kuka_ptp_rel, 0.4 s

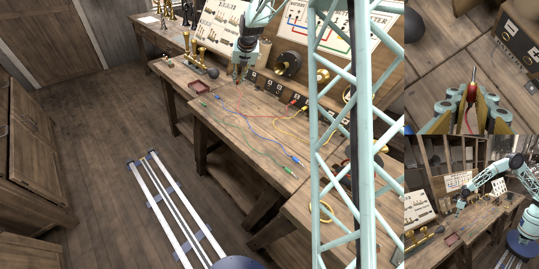R joints -23 44 82 -4 34 12, 961 375 84, 33 9 -94, 24 -97 -1, 15. Torso joints 26. Camera 53 239 603, 61 25 -75, 37 -93 0

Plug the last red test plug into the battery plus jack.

PTP_REL {A1 -0.91, A2 1.35, A3 -3.34, A4 -8.17, A5 4.65, A6 22.38}
GRIP(0.0)
